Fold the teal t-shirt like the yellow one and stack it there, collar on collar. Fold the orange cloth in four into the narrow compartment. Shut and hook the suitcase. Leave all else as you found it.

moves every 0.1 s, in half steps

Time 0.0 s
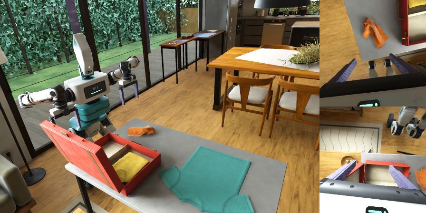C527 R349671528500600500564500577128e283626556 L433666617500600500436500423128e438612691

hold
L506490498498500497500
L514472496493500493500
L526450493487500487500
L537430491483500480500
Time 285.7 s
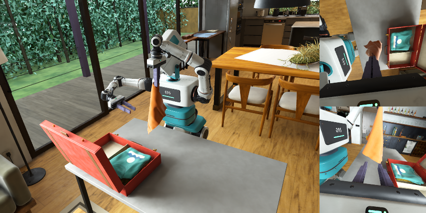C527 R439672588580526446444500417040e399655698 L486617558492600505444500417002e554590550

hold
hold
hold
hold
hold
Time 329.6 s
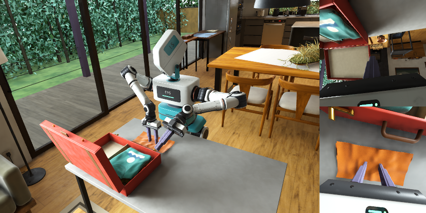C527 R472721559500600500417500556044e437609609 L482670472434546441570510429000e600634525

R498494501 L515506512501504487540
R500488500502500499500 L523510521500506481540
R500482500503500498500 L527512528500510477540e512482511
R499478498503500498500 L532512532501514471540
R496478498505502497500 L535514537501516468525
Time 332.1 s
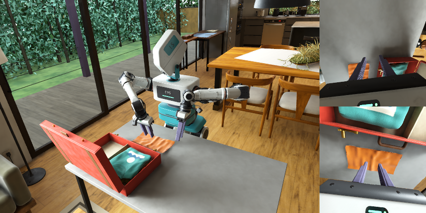C527 R467702552516596524417500556040e433619605 L514687517476596483462475411051e605626531

L510514534501528487500
L509512532501528487500
L506512532500528488500
L505512530501528490500
L504512528499528491500
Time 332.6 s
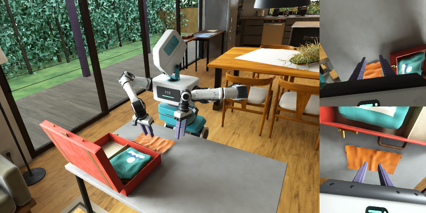C527 R467702552516596524417500556040e433619605 L516691526483598489436480425051e602625530

L503512527499528491500e487488499
L501512528497530492500
L500512526498530494500
L496514524497530495500
L493514523495530496500
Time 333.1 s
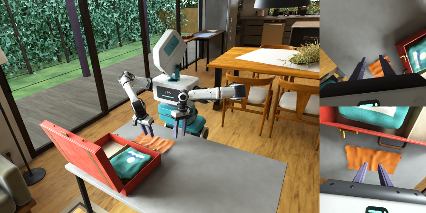C527 R467702552516596524417500556040e433618605 L515695533487599490417483447051e599623529

L491512522494530494500
L489512524494530494500
L485512526493530497500
L484512527493532497500e470482498
L480514529492532495500
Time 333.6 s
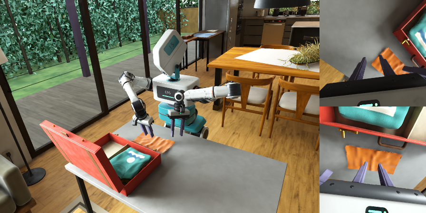C527 R467702552516596524417500556040e433618605 L511698540488598487404485476051e592620528

L479512530492530495500
L477512531493530497500
L474512530493532497500
L471514530492530495500
L471514530492528495500
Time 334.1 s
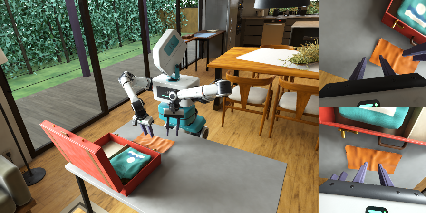C527 R467702552516596524417500556040e433618605 L504702549488598483401489505051e578615526

L470514531495528496500
L469514529495528496500e444488505
L467516526495526496500e445488506
L468516525496524498500
L469516526496522498500
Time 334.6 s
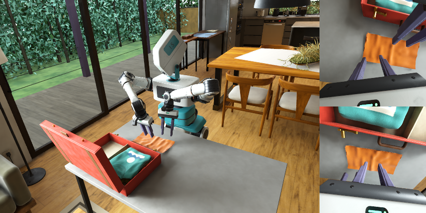C527 R467702552516596524417500556040e433619605 L495706556488598482405494531051e561613527

L467516526496520498500
L464518525496520498500
L465520527496520498500
L463520528496518498500
L463520528499516498500e445504518
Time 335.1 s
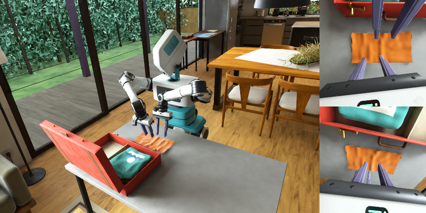C527 R467702552516596524417500556040e433619605 L485711564487597480412498548051e545614530

L464518525499516498500
L467516523497514499500
L476514518497510499500
L484510512500506500500
L490504506
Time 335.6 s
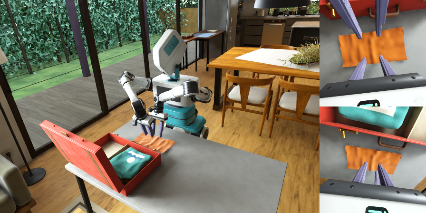C527 R467702552516596524417500556040e433618605 L478715569486597480417500556051e534615533

hold
L500500500500500500500
hold
L500502500
L502510503
L503516505
L505518504499502498500
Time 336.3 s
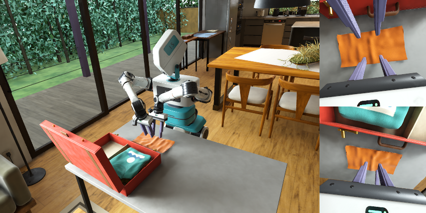C527 R467702552516596524417500556040e433618605 L478717569486597480417500556051e532616534

L505516504
L501512502
L500510500
hold
hold
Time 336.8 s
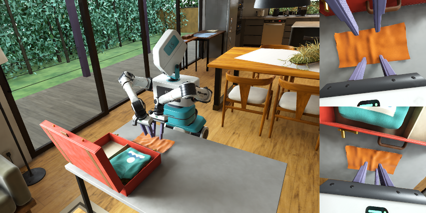C527 R467702552516596524417500556040e433618605 L479720570487597480418501557051e531618534

hold
hold
L500504500
L499506498
L499506498
L499506498
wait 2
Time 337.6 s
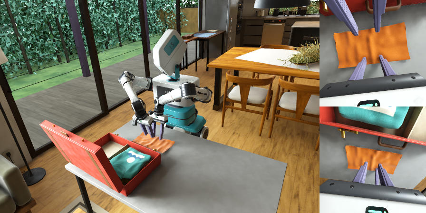C527 R467702553516596524417500556040e433618605 L479721570487597480418500557051e530618534

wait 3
L500504500
hold
hold
L499504498498500501494
hold
L500504500500500500494
hold
L502506499
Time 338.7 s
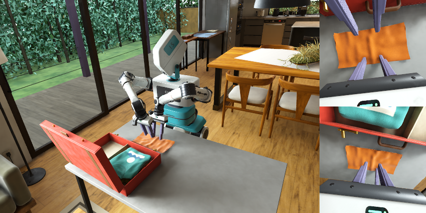C527 R467702552516596524417500556040e433618605 L478721570486597480418500557051e530618534

hold
L500506500500500500494
L500504500500500500494
hold
L502506499500500500494
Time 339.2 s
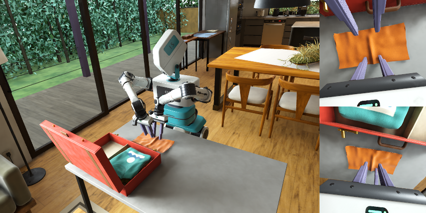C527 R467702552516596524417500556040e433618605 L478721570486597480418500557039e530618534

hold
L502506499501498497494
hold
L500506500500500500494
hold
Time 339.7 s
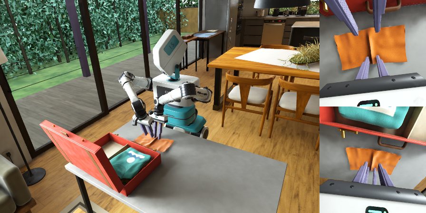C527 R467702553516596524417500556040e433618605 L478721570486597480417500556027e530618534

L502504499500500500494
hold
L502506499500500500494
hold
L502506499499500498494
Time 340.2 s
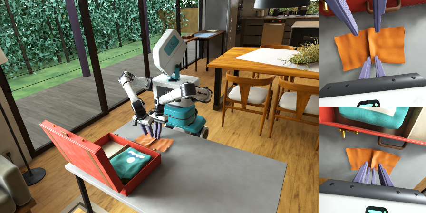C527 R467702553516596524417500556040e433618605 L478721570486597480418500557009e531618534

hold
L502506499502500499497
hold
L502506499500500500497
hold
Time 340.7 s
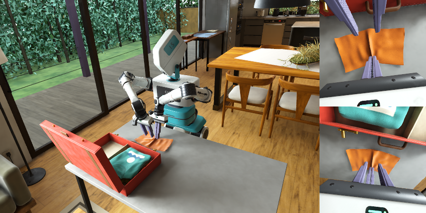C527 R467702553516596524417500556040e433618605 L478721570486597480418500557004e531618533

hold
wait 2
L502506499499500498504
hold
hold
L502506499502498499500
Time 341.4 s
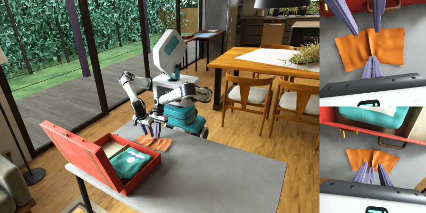C527 R467702553516596524417500556040e433618605 L478721570486597479418500557004e530618534

hold
hold
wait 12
L502504499498500501500
L500500500
L499494498497500502500
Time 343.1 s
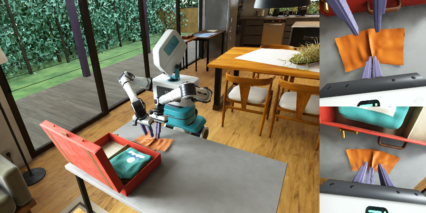C527 R467702552516596524417500556040e433618605 L478721569486597479417500556004e530618534

L499488498495500503500
L499482498495500503500
L499480498495500503500
L498482497495500503500
L498482497495500503500
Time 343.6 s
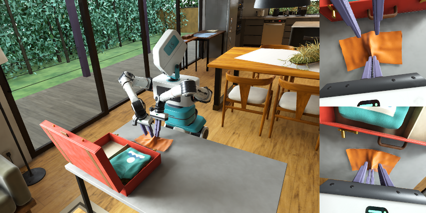C527 R467702552516596524417500556040e433618605 L478716569482595474417500556004e531615535

L498480497493500504500
L498482497493500504500
L498484497495500503500
L498484497497500502500
L498488497497500502500
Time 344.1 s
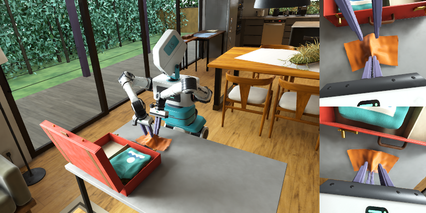C527 R467702552516596524417500556040e433618605 L477711568479593470417500556004e532611537

L498492497
hold
hold
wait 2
R501504502503500498518
R503508505505500497500 L500498500
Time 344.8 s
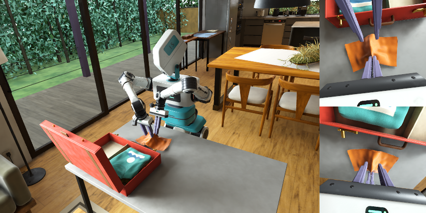C527 R467703553517595525417500556040e433619604 L477710568479593469417500556004e533611537

R504512507507500496500
R505514508507500496500 L499496498
R507518512507500493500 L498494497
R509522514507500493500 L498494497
R507522512508500495500 L499494498
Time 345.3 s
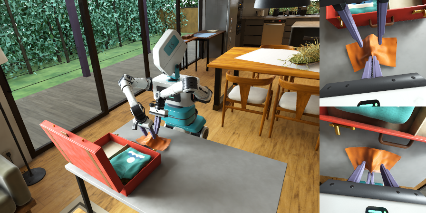C527 R469707555522592531417500556058e432624603 L477709567479593469417500556004e533611537

R507522512507500496500 L499494498
R509522511507500496500 L498496497
R507522512505500497500 L498496497
R506522510505500497500 L499494498
R506522510 L499494498
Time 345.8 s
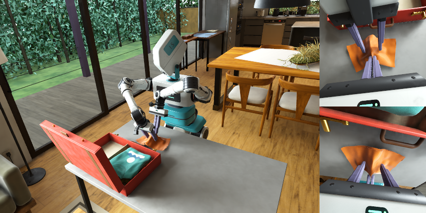C527 R471713559525589537417500556058e431628601 L477708567479593469418500557004e534610537

R508520509503500498500 L498496497
R507516507 L498496497
R504514507502500499500
R503510505 L500498500
R502506503
